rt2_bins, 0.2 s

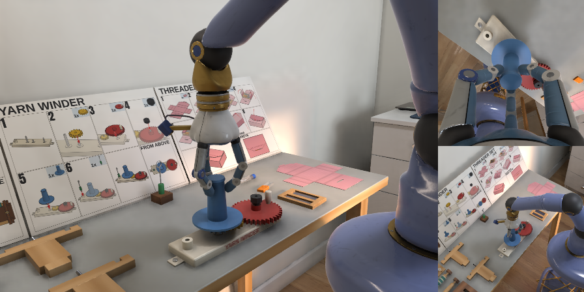R 435 92 120, 0 -1 -100, -2 -100 1, 28, tips 0 -23 145, 19 11 145, -19 11 146. Base. Camera 80 646 378, 51 -82 -26, -85 -52 -3

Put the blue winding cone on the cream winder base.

0 128 128 125 128 128 128 230 128 128 128 128 128 128 128 128 128 128 128 128
